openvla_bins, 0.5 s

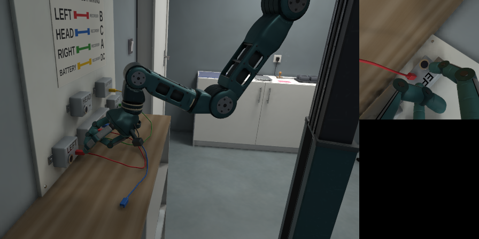R -248 81 766, -75 66 3, -60 -67 -44, 40, tips 0 30 106, 24 14 152, -24 14 152. Base. Camera 455, 6 -94 -35

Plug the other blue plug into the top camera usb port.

147 136 105 133 65 103 68 128 128 128 128 128 128 128 128 128 128 128 128
